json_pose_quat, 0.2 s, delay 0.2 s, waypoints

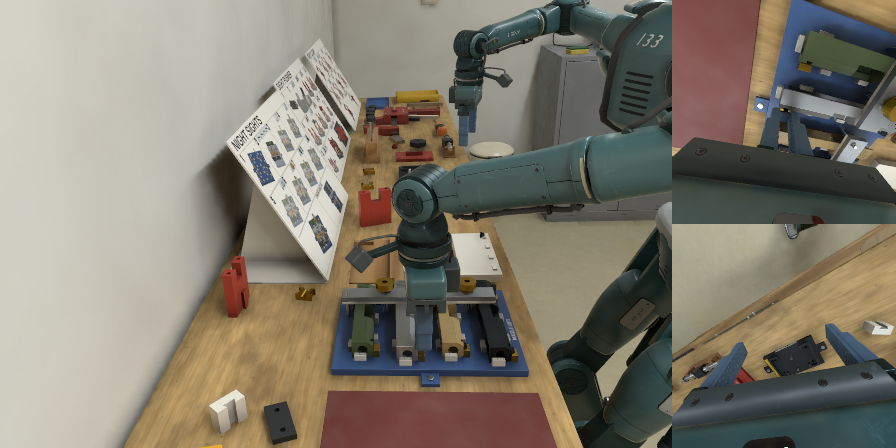R 390 -331 123, 0 0 -100, 15 99 0, 110. L 438 406 46, 0 -2 -100, 16 -99 2, 13. Base. Camera 387 1065 510, 22 -89 -41, -98 -21 -6
{"right": {"position": [0.390, -0.331, 0.123], "rotation": [0.001, 0.074, 0.997, -0.002], "gripper": 0.110}, "left": {"position": [0.438, 0.406, 0.046], "rotation": [0.009, 0.997, 0.080, -0.001], "gripper": 0.013}, "base": [0.000, 0.000, 0.000]}

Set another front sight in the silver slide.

{"right": {"position": [0.391, -0.331, 0.124]}, "left": {"position": [0.438, 0.405, 0.044], "rotation": [0.004, 0.997, 0.080, 0.001], "gripper": 0.009}, "base": [0.000, 0.000, 0.001]}
